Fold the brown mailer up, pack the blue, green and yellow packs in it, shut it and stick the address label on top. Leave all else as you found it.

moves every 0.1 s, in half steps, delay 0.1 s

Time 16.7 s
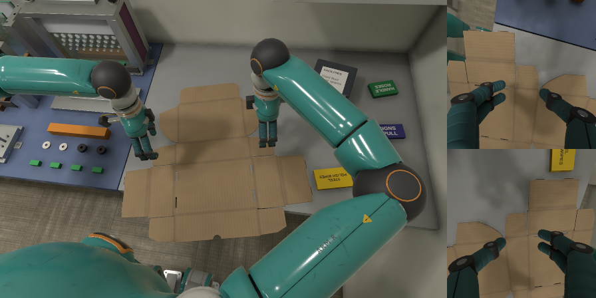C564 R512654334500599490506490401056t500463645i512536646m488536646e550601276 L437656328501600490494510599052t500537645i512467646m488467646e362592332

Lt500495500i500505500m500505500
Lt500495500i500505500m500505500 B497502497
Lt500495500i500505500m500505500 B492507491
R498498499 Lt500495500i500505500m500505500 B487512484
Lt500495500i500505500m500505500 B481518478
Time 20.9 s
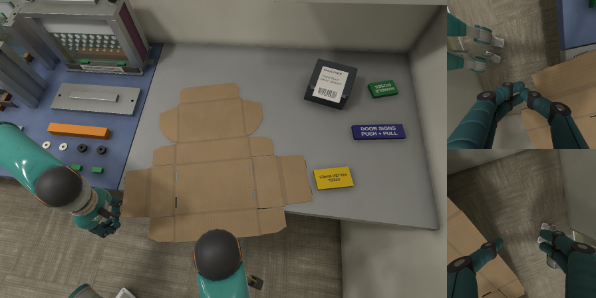C564 R483664251495600491460490409059t500461645i512537646m488537646e492620183 L414667280496599491540510591000t500505644i512497646m488497646e350615320

R488502532503490499500e497488526 L504494531495520485500
R478500556504482499500e492496552 L506490555490534475500
R470502576504476499500 L510486574487544466500t500498500i500502500m500502500
R467504590505474498500 L511486587487550459500
R466504594507472498500 L514484592488554455500
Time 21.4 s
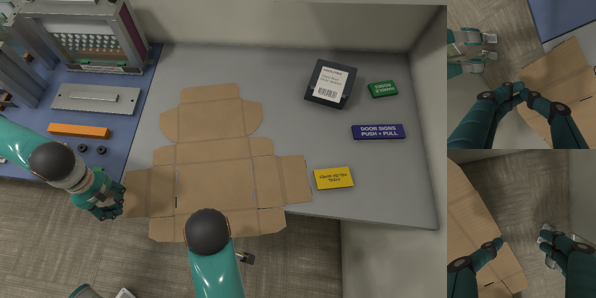C564 R478665265497600493474493404059t500461645i512537646m488537646e489620198 L416664293514597481565505576000t500505644i512497646m488497646e334618324

R464504593507470498500 L512486591494554453500i500501499m500501499
R466504594507470498500 L512490590497554448500t500499500
R469508585507474498500 L512500590500550447500
R472514571507478498500 L512512590504548446500
R482522549505486498500 L513520583507544445500
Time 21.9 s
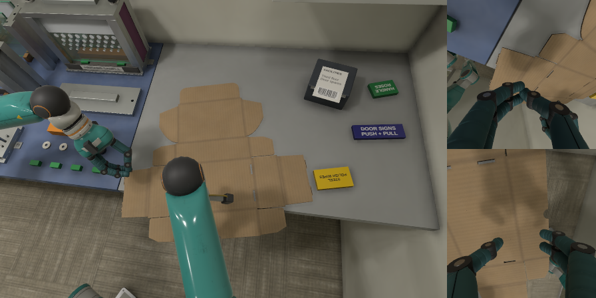C564 R468667291499600499503499400059t500461645i512537646m488537646e478620219 L420662320546580462588465532000t500505645i512497646m488497646e322628325

R491530524503492499500 L511524576508538448500
R497528509 L509520558508526460500
R499520502 L506514536507518475500
R500510500 L503506516505508487500
L501502504
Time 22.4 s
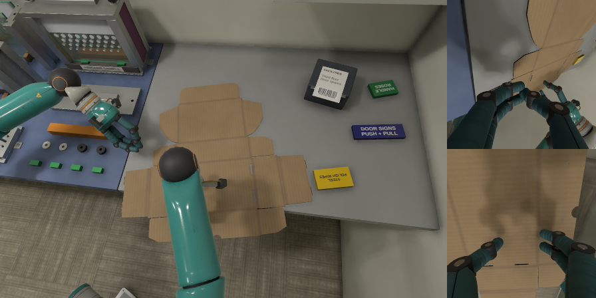C564 R467673295500600500506500400059t500461645i512537646m488537646e476623221 L422666334559566454578438511000t500505645i512497646m488497646e324636323

hold
hold
hold
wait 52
R499504497
R499510497 L500500500500502500500
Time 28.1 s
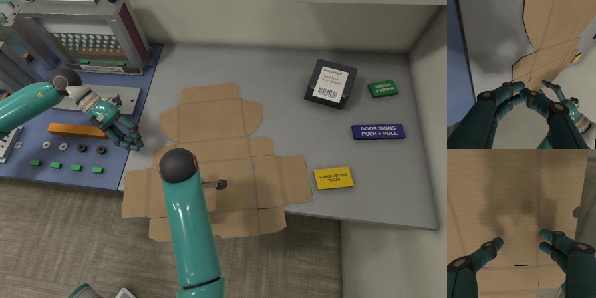C564 R466673295500600500506500400059t500461645i512537646m488537646e476623221 L422666334560566454577437511000t500505645i512497646m488497646e323636323

R499514496503500499500 L503500499
R500516494509500499500
R498512493518500498500 L501500498
R498506493525500496500 L501500496
R499506491529500496500
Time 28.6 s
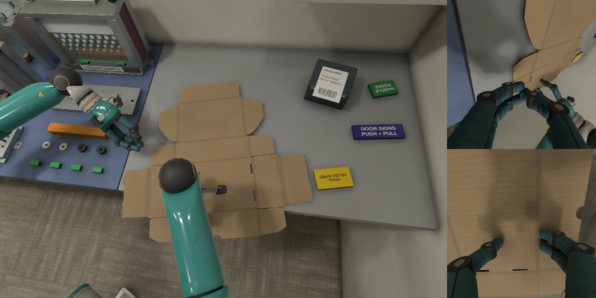C564 R466676294502599512506512401059t500461645i512537646m488537646e481626214 L422666333559566454577437510000t500505645i512497646m488497646e324636323

R499508491531500496500i500501501m500501501
R500508494531500496500 L503500499
R499508496532500494500 L505500498499498497500
R499510496532500494500 L515504499496498488500
R499510496531500496500i500501500m500501500 L527508501489498477500
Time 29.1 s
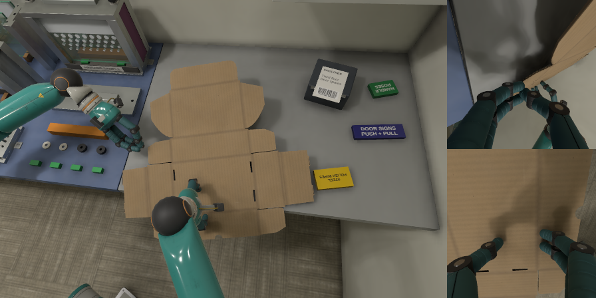C564 R466677292507591541508541409059t500461645i512538647m488538647e487631198 L424667333562563453575434512000t500505645i512497646m488497646e324637322

R499510496524500498500t500499501 L544510503484498467500
R501510498518498498500 L552512504483496460500
R499506502 L556514503481496459500t500495498i500504499m500504499
R499504504504500501500 L559514500483496464500t500486492i500511495m500511494
Ri500498500m500498500 L563510502489496477500t500480488i500516492m500516491
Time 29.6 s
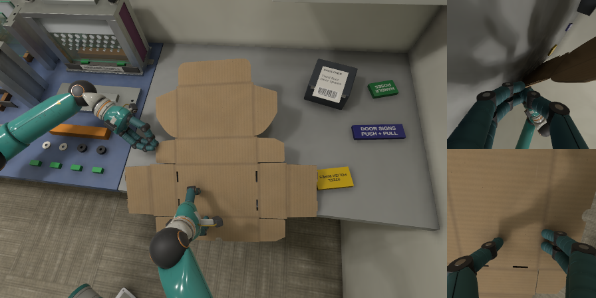C564 R466677292508584553509553415062t500461646i512541647m488540647e488634191 L436668334579533448551417524000t500505645i512498646m488497646e334649316

Rt500502500 L566506500495498490500t500482489i500514493m500514492
Rt500506499i500495500m500495500 L568504499499500496500t500479487i500517491m500516492
R502504505 L563504502t500479487m500516492
Rt500503500i500495500m500496500 L551502499502496501500t500482489i500515492m500515492
Rt500499500 L537500498504492501500t500486492i500512494m500512494
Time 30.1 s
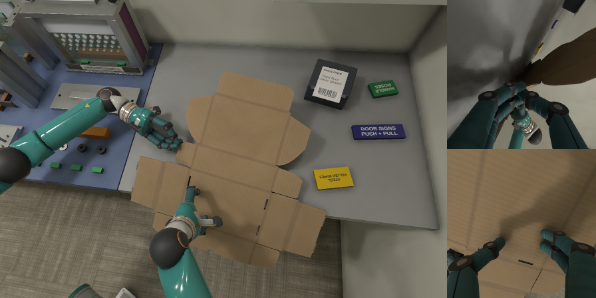C564 R466677292508584554508553416053t500467645i512537646m488536647e488634191 L454670335583525450543414528000t500502643i512500645m488500645e354644312

Rt500497500i500499500m500499500 L519502500t500490495i500509496m500508496
Rt500496500m500501500 L508500501t500494497i500506497m500505497
Lt500498499i500503499m500502499
Rt500497501 Lt500498499i500502499m500502499
Ri500501500
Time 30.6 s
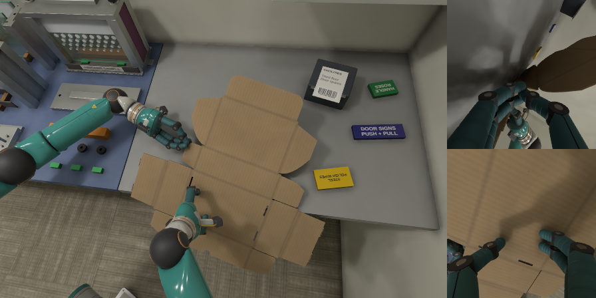C564 R466677292508584554508553416055t500465645i512537646m488536646e488634191 L456670335584526452543414528000t500504644i512499646m488498646e355644311

R502502505494500500500m500501500
R502502505485500501500
R504500508477500504500t500498500
R503498510471500504500 Lt500498499i500501499m500501499
R503498510466500505500m500501500 Lt500497499m500502499
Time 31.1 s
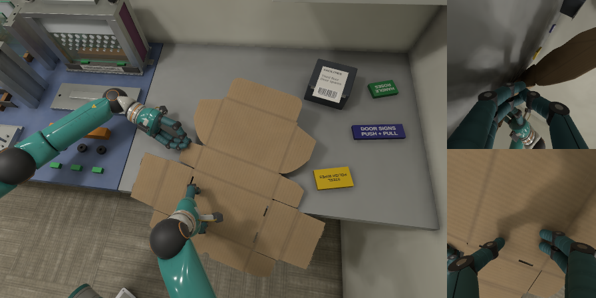C564 R466677292506590543508542410056t500464645i512537646m488537646e487631199 L456670335584526452543414528000t500504644i512499646m488498646e355643311

R501498509466500505500 Lt500496498i500502499m500503499
R502500507466500505500 Lt500495497i500504498m500504498
R502502507464500504500t500495501m500501500 Lt500494497
R501506509464500504500 Lt500493497i500505498m500505498
R499504508467500503500t500495501 L501500496t500492496i500506497m500506497
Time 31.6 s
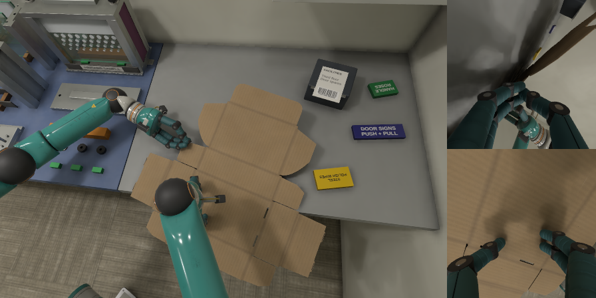C564 R466676294502599510506510401058t500463645i512538646m488538646e480626215 L456670335584526452543414528000t500504644i512498645m488498646e355644311

R500506506473500503500 L499498496507504505500t500492496i500507497
R499508504480500503500i500501501 L501494492516506508500t500495498i500505498m500504498
R499508502t500496501 L502486482527504514500t500501500i500499500m500499500
R500510500494498500500 L501488475536500517500
Rt500495501 L498486471542496519500
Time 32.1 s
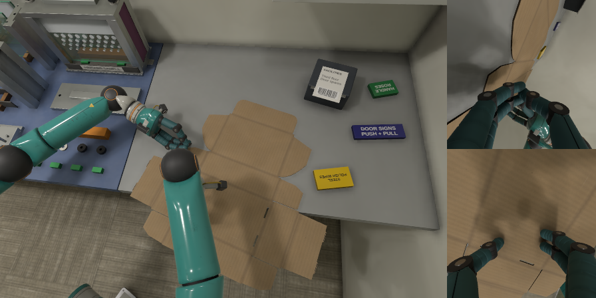C564 R466675294500600496506496400059t500462645i512539647m488538646e475624222 L456668332579540455550415513000t500504644i512497646m488498646e348642315

L499486468543492522500
R498512499t500494500 L502488471536492519500
L501492479523496513500
Rt500494501 L501498496504500501500
L500506517483504489500
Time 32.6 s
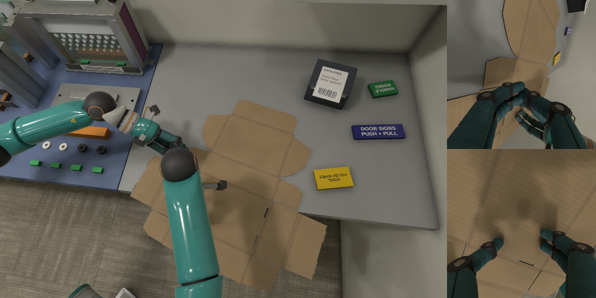C564 R466675294500600496507496400060t500462645i512539647m488538646e475624222 L456665325573563475563423490000t500504644i512497646m488497646e342636319

L501514532467508484500
L500516540460508481500
Rt500494501 L501516545459502479500t500501500
L500516553464494481500
Rt500493501 L500514547474488484500
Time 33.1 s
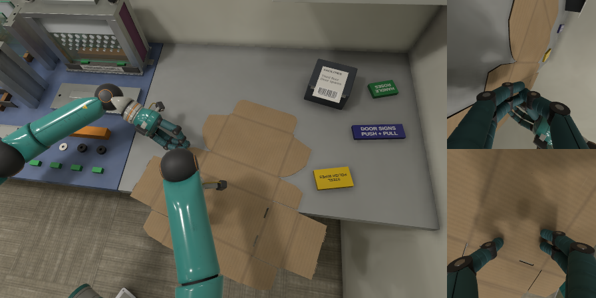C564 R466675294500600496507496400059t500462645i512539647m488538646e475624222 L456669336582536455548414518000t500505644i512497646m488497646e352641313

L500512536483484489500m500499500
L497508525489488494500
L500504513496494499500
hold
Rt500493501
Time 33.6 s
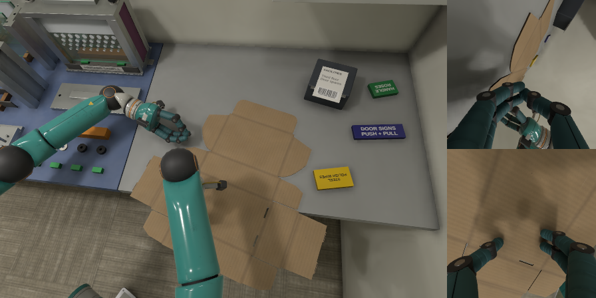C564 R466675294500600496507496400060t500462645i512539647m488538646e475624222 L456670341587528459541414529000t500505644i512497646m488497645e354643312

hold
Rt500492501
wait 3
R499502502t500501501i500495499m500495500 L501502503
R498494499498500499500t500510500i500488499m500488500 Li500499500
R495480490506500500500i500488500m500488500
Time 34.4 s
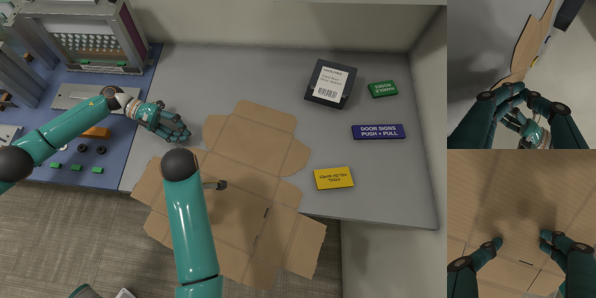C564 R466674294501600496507496400048t500466646i512532646m488531646e475623222 L456670342587528459541414529000t500505644i512497645m488497645e354643312

R491468478516500502500t500512499i500488500m500488500
R487472459531500503500t500503499i500498500m500498500
R481482446541500504500t500502500i500498500m500498500
R480486438547500504500t500503499i500497499m500497499
R479488435550500503500t500513496i500489497m500489497
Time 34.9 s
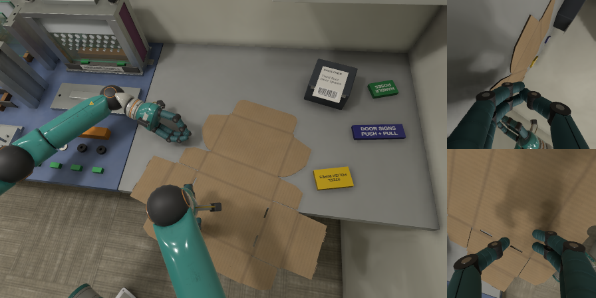C564 R462668281499595532506532405032t500474645i512524646m488523646e488625198 L456670342587528459541414529000t500505644i512497645m488497645e354643312

R482498438550500503500t500504500i500497500m500498500
R484510439551500506500t500506499i500495499m500495499
R486518438551500506500t500497503i500503502m500503502
R488524440552500504500t500497502
R488528451548500502500i500503501m500503501e479498382
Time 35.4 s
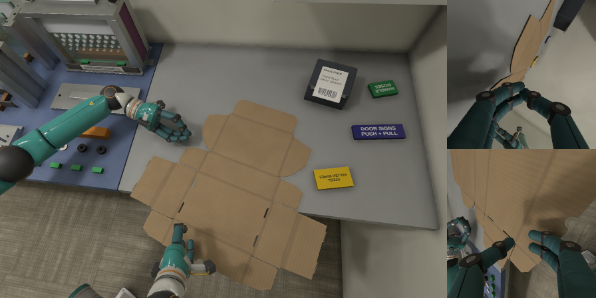C564 R458671266496569573504573431026t500478646i512521647m488521647e491628158 L456670342587528459541414529000t500505644i512497645m488497645e354643312

R490532462544500503500e476508408
R491534473537498503500e473534428
R492532482528498504500e467560444
R499520491518500502500e471556462
hold
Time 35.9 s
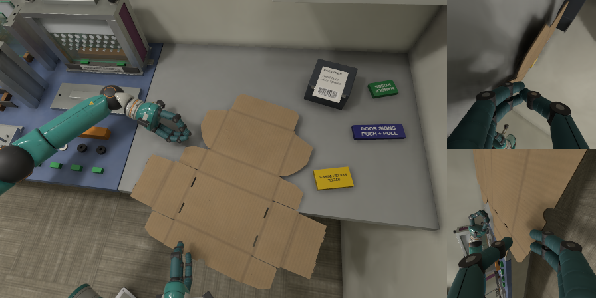C564 R456678261494547588503588453028t500477646i512522646m488522646e483637140 L456670341587528459541414529000t500505644i512497645m488497645e354642312

hold
L500500500
R500502500
hold
Lt500501500
R499500502t500505500i500496500m500496500
R497502508t500506500i500495500m500495500
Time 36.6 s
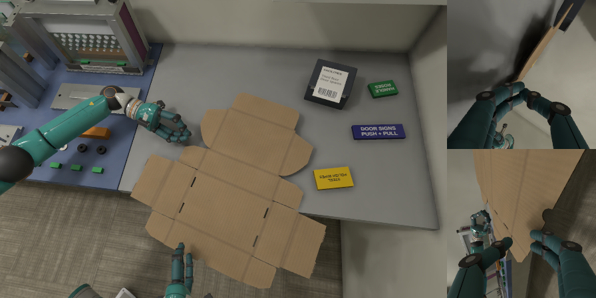C564 R456678261494547588503588453026t500478646i512521646m488521646e483638139 L456670341587528459541414529000t500505643i512497645m488497645e354642312

R492502516t500506500e496530511
R489504526t500506500i500495500m500495500e493546521
R488504532t500506500i500495500m500495500e490552528
R489504530t500506500m500495500e490548528
R491502524t500506500i500495500m500495500
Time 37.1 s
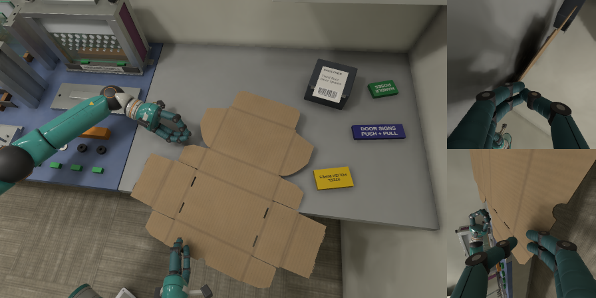C564 R454679267494547588503588453010t500487646i512514646m488514647e481649145 L456670341587528459541414529000t500505643i512497645m488497645e354642312

R493502512500502500500t500506500i500496500m500495500
Rt500506500i500495500m500495500e490520503
R499500502i500495500m500495500
Ri500495500m500495500
Rt500503498i500499499m500498499
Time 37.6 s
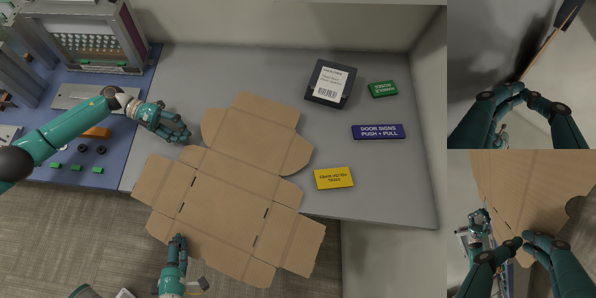C564 R453679269495547588502588453000t500495646i512506646m488507647e480653147 L456670341587528459541414529000t500505643i512497645m488497645e354642312

Rt500510495i500493497m500492497 Li500500501
Rt500518490i500487494m500487493
Rt500520488i500485493m500484492
Rt500512493i500491496m500490495
Rt500505497i500496498m500496498
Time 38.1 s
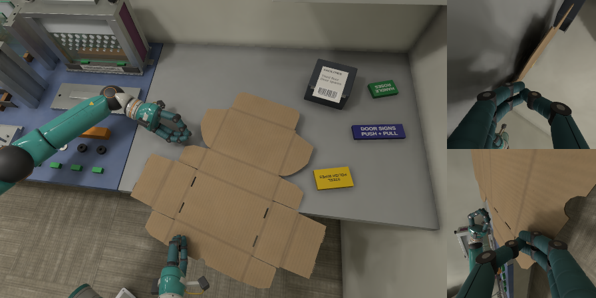C564 R453679269495547588502588453000t500499644i512504645m488504645e480653147 L456670341587528459541414529000t500505643i512497646m488497645e354642312

Rt500498500i500502500m500501500
hold
Ri500501500m500501500
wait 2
R500496500t500495501i500504501m500504501 L492500499500502500500
R500490500t500486501i500512501m500511501 L481498495498504499500
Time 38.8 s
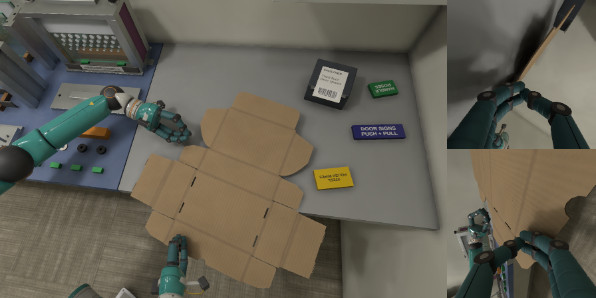C564 R453679269495547588502588453000t500496644i512506645m488506646e480653147 L455670341587528459541414529000t500505643i512497646m488497645e353643312

R500484500t500481501i500516501m500516501 L465498492498506499500
R500478500t500485501i500515501 L453498489498508499500
R500476500i500509500 L447496487496510499500
R500478500i500504500 L447496487496510501500
R500478500t500499500 L449496488498510506500
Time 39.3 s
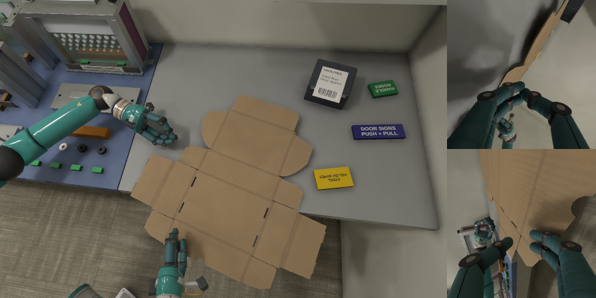C564 R453673269495547588502588453028t500477646i512522646m488522647e481650147 L441669338583527451544415528000t500505644i512497646m488497645e340648315

R500478500 L448494490504510512500
R503480492 L448492490510508525500
R506484483 L448492490515506535500
R511490470 L450488491515504540500
R515496459 L452490491515504540500
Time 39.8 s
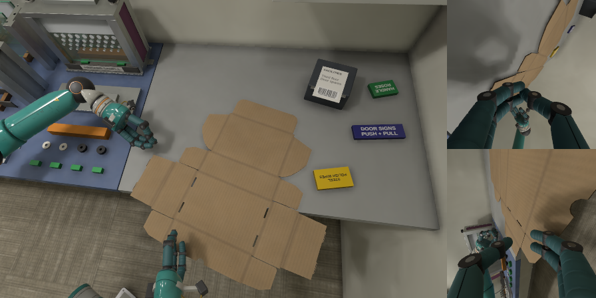C564 R454668266495547588502588453028t500477645i512522646m488522647e483644144 L428668335571551451565426517000t500505644i512497646m488497645e326641321

R515500452500498500500 L462492495514504531500
R514504454 L475494497510504520500m500500501
R513514458e483474452 L488498498505502510500
R514524462e479492458 L496500499
R514532473e480508467
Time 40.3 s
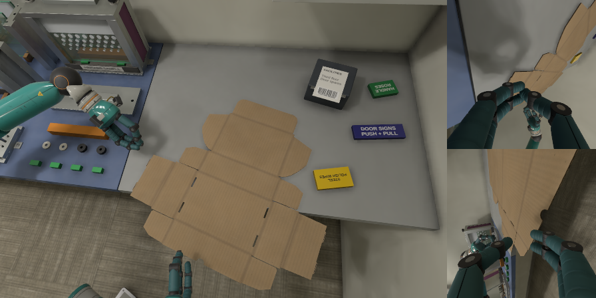C564 R459672253494547588503588453028t500477645i512522646m488522647e479634130 L422667334560566454577437510000t500506644i512497646m488497646e323635323

R512534485e480526478 Lt500499500i500500499
R506530496e488526493
R504522501e496516501
R501510503e499510504
R501502503
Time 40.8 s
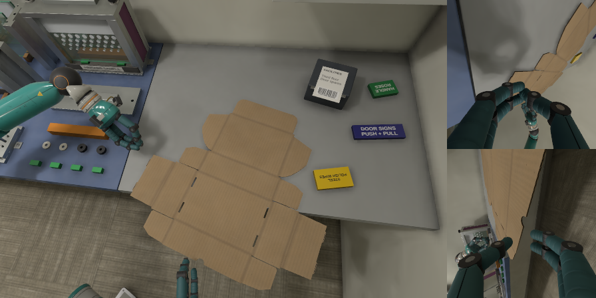C564 R460678252494547588503588453028t500477645i512522646m488522647e477639128 L422667334560566454577437510000t500505644i512497645m488497646e323635323

Li500501500
R500500500
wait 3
L501498498
hold
L500500500
hold
hold
R499506508t500505500i500496500m500494500 Lt500501500
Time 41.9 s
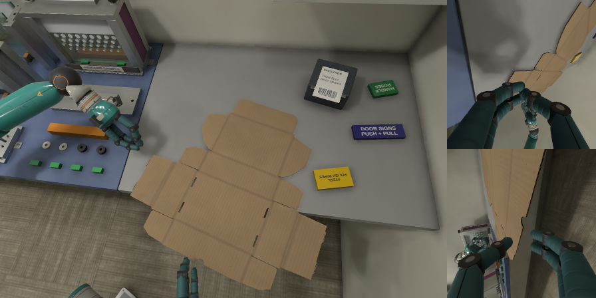C564 R460678252494547588503588453028t500477645i512522646m488522647e477639128 L422666334560566454577437510000t500505644i512497646m488497646e323635323

R498510516 Lt500501500
R497512526t500505500i500496500m500494500
R496508535t500505500i500496500m500494500 Lt500499500
R495506537t500505500i500496500m500494500
R497502533t500505500i500496500m500494500
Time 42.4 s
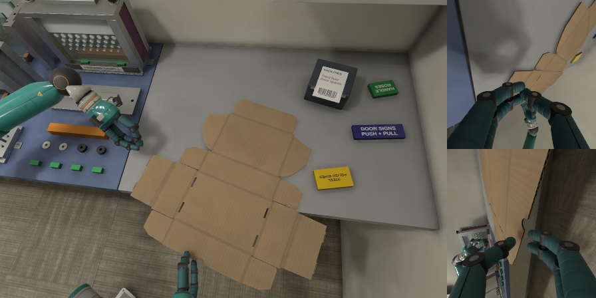C564 R459680260494547588503588453013t500484645i512517646m488513647e477648135 L422666334560566454577437510000t500505644i512498646m488497646e323635323

R499500521t500505500i500496500m500494499
R500500511t500505500i500496500m500494499
Rt500505500i500496500m500494500
Rt500499500i500496500m500499500 Lt500500499i500500501
Rt500499499i500496500m500500499 Lt500501500i500499500
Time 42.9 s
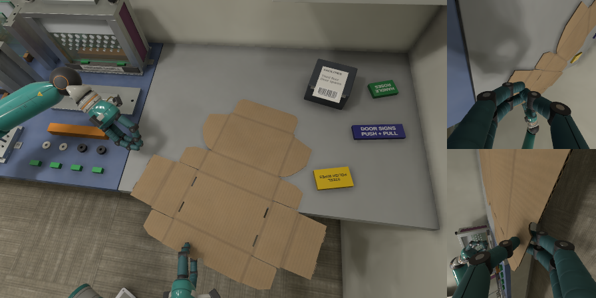C564 R459680263494547588503588453004t500489646i512512646m488509648e478650138 L422666334560566454577437510000t500505644i512497646m488497646e323635323

Ri500496500 Lt500501500i500500499
Ri500495500 Lt500499500i500500499m500500499
Ri500495500
Rt500505498i500497498m500496498 Li500500501
Rt500515493i500491495m500488495 Lm500501500
Rt500523488i500484491m500482492 Li500501500m500501500
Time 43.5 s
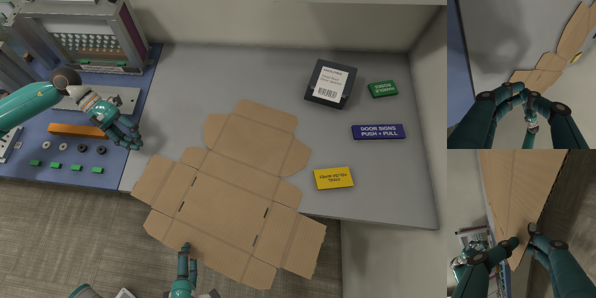C564 R459680263494547588503588453000t500490644i512507646m488507646e478650138 L422666334560566454577437510000t500505644i512497646m488497646e323635323

Rt500523487i500482490m500482491
Rm500482491
R495500502500498500500t500521488i500482490
R490498505500494500500
R486496510500488500500
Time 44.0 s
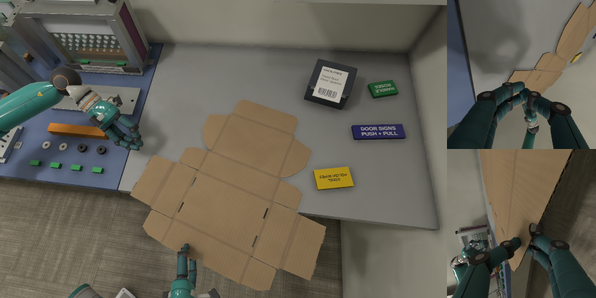C564 R457680264491547588504588453000t500492644i512507646m488507646e478650139 L422666334560566454577437510000t500505644i512497646m488497646e323635323

R484494514500484500500
R491494514498482499500
R499496515498480499500e534436529
R505498515500480500500e535426534
R510500512500480500500e531424537
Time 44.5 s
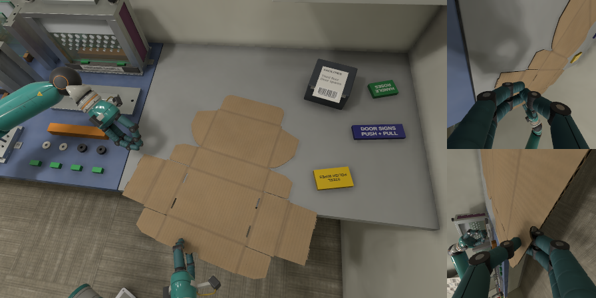C564 R455679267478547585512588454000t500492644i512507646m488506646e486637146 L422666334560566454577437510000t500505644i512497646m488497646e323634323

R509500510500482500500e526430535
R514498507500488500500e519440530
R515500505498492499500e511462523
R512500507498492499500e505484515
R517500511498486499500e499518508
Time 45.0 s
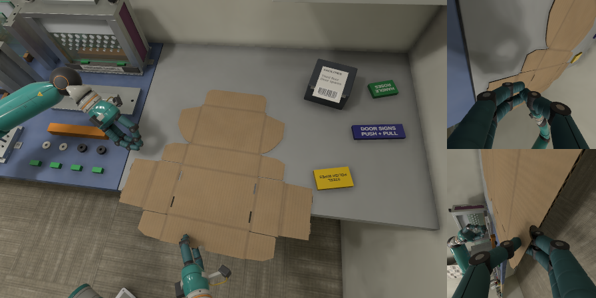C564 R459679269468547582517588456000t500492643i512507646m488506646e490624153 L422666334560566454577437510000t500505644i512497646m488497646e323634323

R522502514500482500500
R527500514500480500500
R527500514500482500500t500520489m500482490
R521498512500486500500
R514500507500490500500
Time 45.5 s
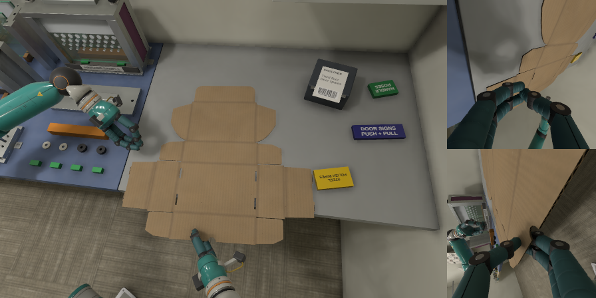C564 R466679273455547576524588459000t500492644i512507646m488506646e489635155 L422667334560566454577437510000t500505644i512497646m488497646e323635323

R509500503
hold
hold
R500500500500498500500 Lm500501500
R499500502500496500500
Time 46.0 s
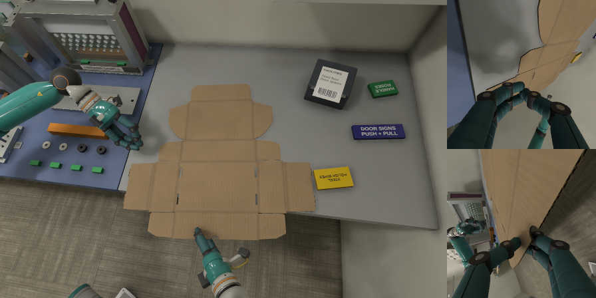C564 R466679273454547575524588460000t500492644i512507646m488506646e488636156 L422666334560566454577437510000t500505644i512497646m488497646e323635323

R499500502500494500500
R499500504500492500500
R499500504500490500500
R499500502501490498500
R499500502
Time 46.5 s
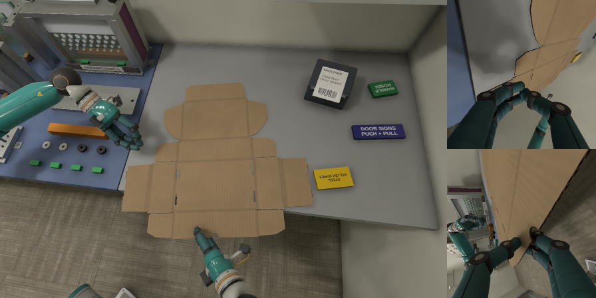C564 R466679274448547572528588462000t500492644i512507646m488506646e488638158 L422666334560566454577437510000t500505644i512497646m488497646e323635323

R499500502498496499500
R499500502
R499500502500498500500
hold
hold
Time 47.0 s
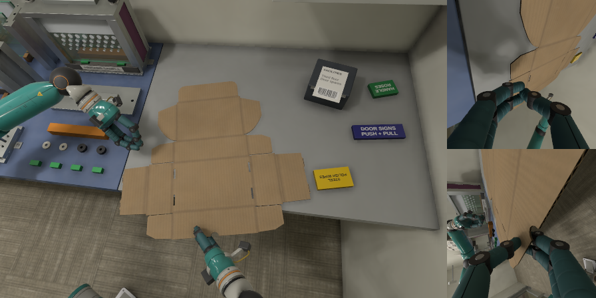C564 R466679274447547571528588462000t500491644i512507646m488506646e488639160 L422666334560566454577437510000t500505644i512497646m488497646e323635323

Rt500515493i500486493m500485493
Rt500505498i500495498m500495498
Rt500499500i500501500m500501500
Rt500498500i500502500m500502500 Li500501500
Rt500497500i500503500m500503500
Rt500496500i500503500m500504500
Rt500486501i500514500m500514500
Rt500478501i500521500m500521500
Rt500476501i500524500m500524500
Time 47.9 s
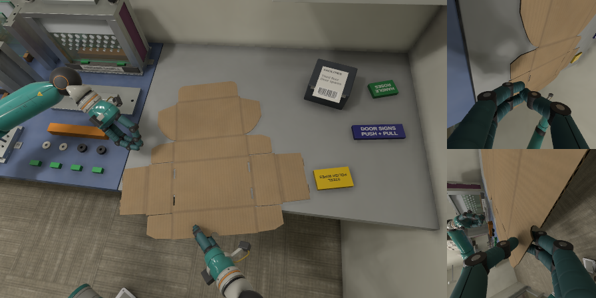C564 R466679274447547570528588462019t500481645i512517646m488517646e488639160 L422666334560566454577437510000t500505644i512497646m488497646e323635323

Rt500485500i500517500
Ri500510500m500510500
hold
Rt500499500
R500502500
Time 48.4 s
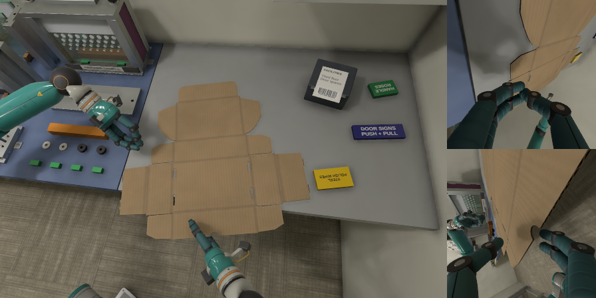C564 R466679274447547570528588462059t500462645i512537646m488537646e488639160 L422666334560566454577437510000t500505644i512497646m488497646e323635323

hold
R501502498
R503502497
R509500486
R517500476
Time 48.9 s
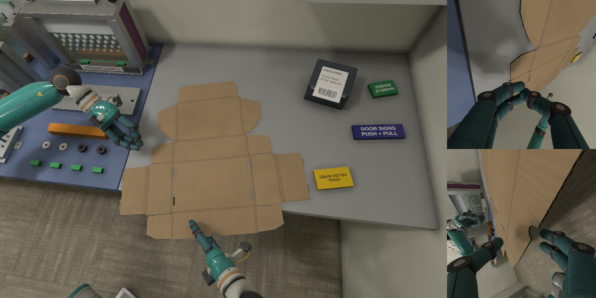C564 R467679273447547570528588462059t500461645i512538646m488538646e488639158 L422667334560566454577437510000t500505644i512497646m488497646e323635323

R522496468500502500500
R526492465496504499500
R515472471486514491500
R499456485475522487500
R489452502469524485500
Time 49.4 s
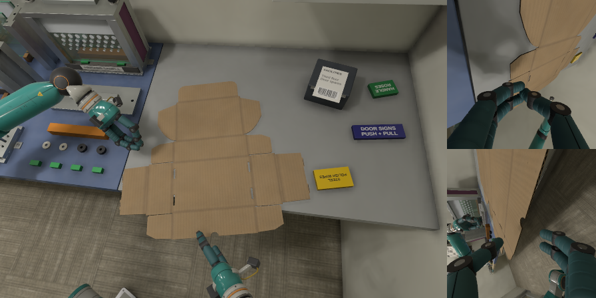C564 R471674265457557570529582451059t500461645i512538646m488538646e489625152 L422666334560566454577437510000t500505644i512497646m488497646e323635323

R486458516467524484500
R487464531461526484500
R487474548455526484500
R488482564450526484500 Li500501499
R488488568448526485500 Lt500499500
